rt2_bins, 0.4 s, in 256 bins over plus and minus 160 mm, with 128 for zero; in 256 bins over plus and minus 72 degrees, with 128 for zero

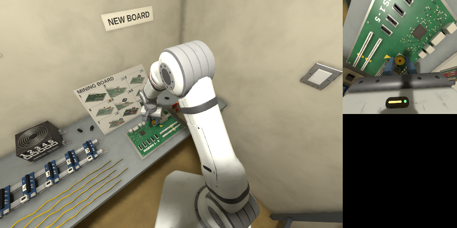R 428 365 52, 0 0 -100, -7 100 0, 31. Base. Head 11 51. Camera -2 165 694, 62 12 -78, 20 -98 0

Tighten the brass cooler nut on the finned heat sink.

0 128 128 128 128 128 162 183 128 128 128 128 128
